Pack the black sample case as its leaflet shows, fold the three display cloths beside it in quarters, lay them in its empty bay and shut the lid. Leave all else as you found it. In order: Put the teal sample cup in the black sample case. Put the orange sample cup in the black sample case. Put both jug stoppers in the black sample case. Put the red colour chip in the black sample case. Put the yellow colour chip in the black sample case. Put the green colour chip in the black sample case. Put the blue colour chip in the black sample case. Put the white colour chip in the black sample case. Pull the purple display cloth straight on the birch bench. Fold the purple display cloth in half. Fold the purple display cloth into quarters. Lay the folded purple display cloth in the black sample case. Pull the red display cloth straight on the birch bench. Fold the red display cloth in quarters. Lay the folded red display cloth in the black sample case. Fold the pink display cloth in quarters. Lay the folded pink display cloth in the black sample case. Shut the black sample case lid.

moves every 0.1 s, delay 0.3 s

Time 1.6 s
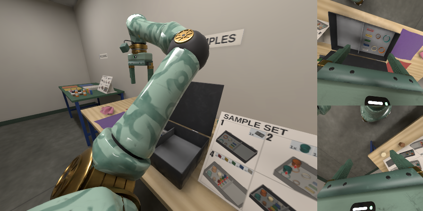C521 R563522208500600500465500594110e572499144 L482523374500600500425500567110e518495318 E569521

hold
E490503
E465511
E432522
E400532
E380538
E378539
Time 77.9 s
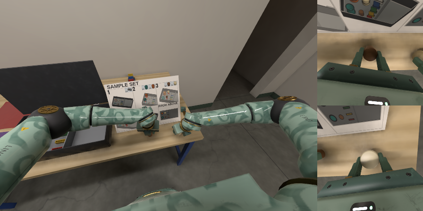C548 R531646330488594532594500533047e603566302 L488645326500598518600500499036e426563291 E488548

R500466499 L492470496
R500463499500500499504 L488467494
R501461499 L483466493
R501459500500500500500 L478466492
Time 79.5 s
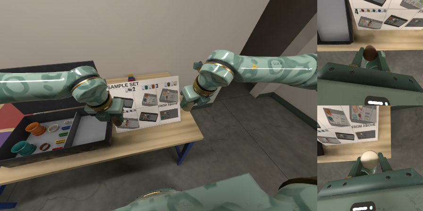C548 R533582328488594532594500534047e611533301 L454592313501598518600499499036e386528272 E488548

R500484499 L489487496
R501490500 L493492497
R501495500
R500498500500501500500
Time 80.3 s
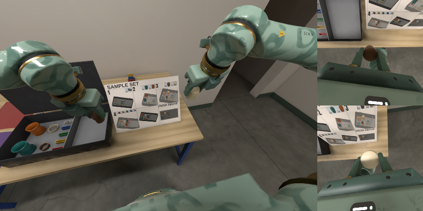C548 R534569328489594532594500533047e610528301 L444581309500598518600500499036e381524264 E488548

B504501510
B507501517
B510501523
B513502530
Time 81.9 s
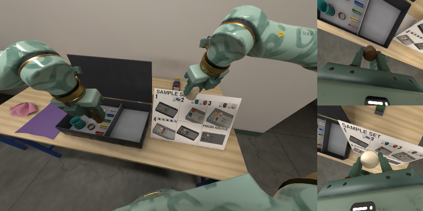C548 R534569328489594532594500533047e610528301 L444581309500598518600500499036e381523264 E488548

B528506567
B527506564
B526505561
B524504557
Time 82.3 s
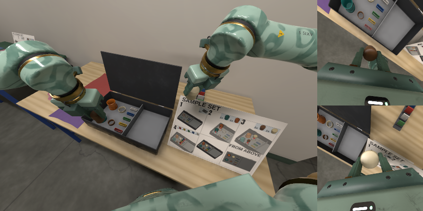C548 R534569328489594532594500533047e610528301 L444581309500598518600500499036e380523264 E488548

B522504553
B520504549
B518503543
B516503537
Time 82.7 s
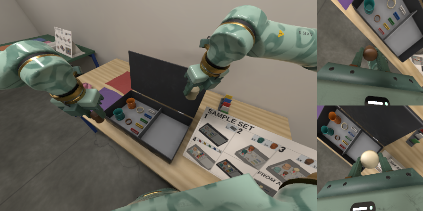C548 R534569328489594532594500533047e610528301 L444581309500598518600500499036e380523264 E488548

B513502531
B510502524
B508501517
B505501510
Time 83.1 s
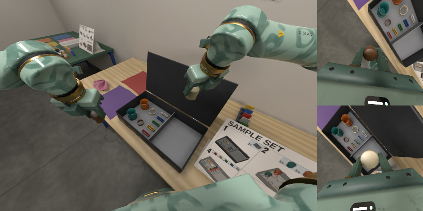C548 R534569328489594532594500533047e611528301 L444581309500598518600500499036e381523264 E488548

hold
hold
hold
hold
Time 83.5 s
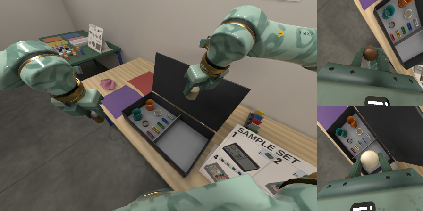C548 R534569328489594532594500533047e610528301 L444581309500598518600500499036e381523264 E488548

hold
R498502502
R495504504500501500500
R491508507500502500500
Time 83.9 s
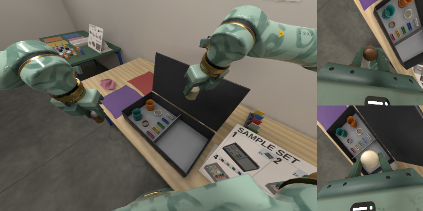C548 R534569328489594532594500533047e610528301 L444581309500598518600500499036e381523264 E488548

R487512511500503500500
R482517516500504500500
R477521520501505500500
R474524523501506500500
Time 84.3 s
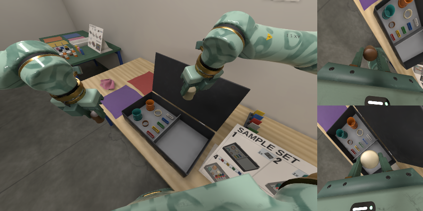C548 R530572332490594532595500530047e606529304 L444581309500598518600500499036e381523264 E488548

R472526525501507500500
R471527526501506501500
R471527526501506501500
R473528525501506500500
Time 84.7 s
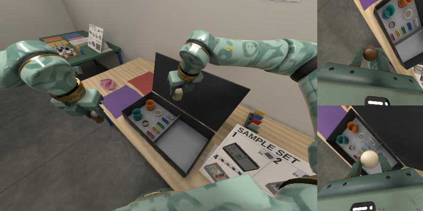C548 R519582342493594533598500522047e594533312 L444581309500598518600500499036e381523264 E488548

R475529524501506500500
R479530522501505501500
R483532520501503501500
R488534519501502500500
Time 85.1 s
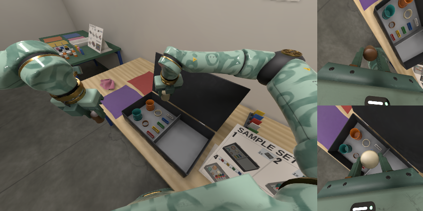C548 R508595353496594533599499513047e580540318 L444581309500598518600500499036e381523264 E488548

R491536517
R494537515
R497538513501500501500
R499537510
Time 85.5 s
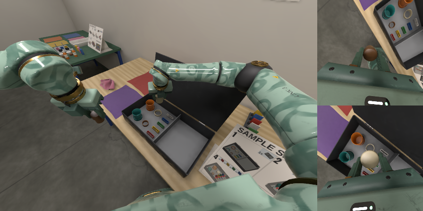C548 R502610361498594533600499509047e571549319 L444581309500598518600500499036e381523264 E488548

R499535507
R500531505
R500528502
R500522501
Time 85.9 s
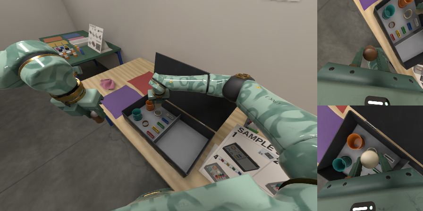C548 R501626366497594534600500509047e566559318 L444581309500598518600500499036e381523264 E488548

R500517500
R500511499
R500506499
R501503500
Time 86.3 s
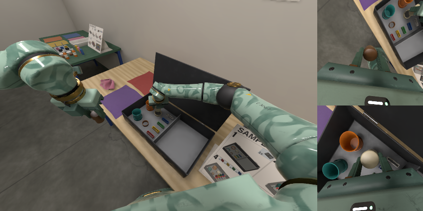C548 R500636367497594534600500509047e564565316 L444581309500598518600500499036e381523264 E488548

hold
hold
R500499499
hold
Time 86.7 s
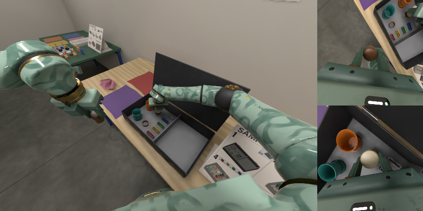C548 R500638367497594534600500509047e563566316 L444581309500598518600500499036e381523264 E488548

R500501500
R501503500
R501504500
R501504500
R500505500
R500505500
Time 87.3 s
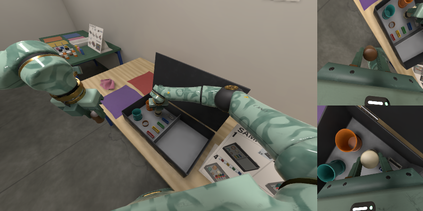C548 R501639367497594534600500509047e563567316 L444581309500598518600500499036e381523264 E488548

R500505499
R500505499
R500505499
R500505500
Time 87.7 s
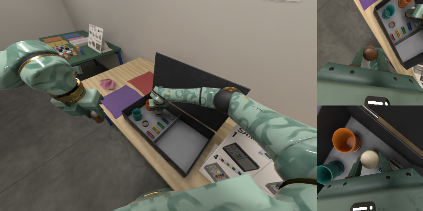C548 R501642367497594534600500509047e563568315 L444581309500598518600500499036e381523264 E488548

R500505500
R500505500
R500504499
R501505499
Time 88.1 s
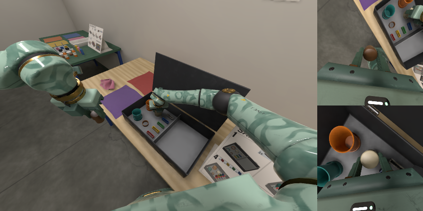C548 R501644367497594534600500509047e562570315 L444581309500598518600500499036e381523264 E488548

R501505499
R500505500
R500506500
R500499500
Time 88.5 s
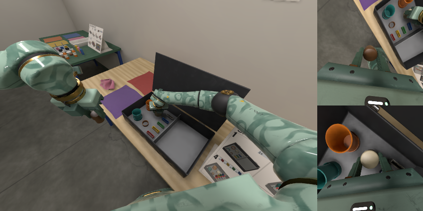C548 R501646367497594534600500509047e562571314 L444581309500598518600500499036e381523264 E488548

hold
hold
hold
R500500499
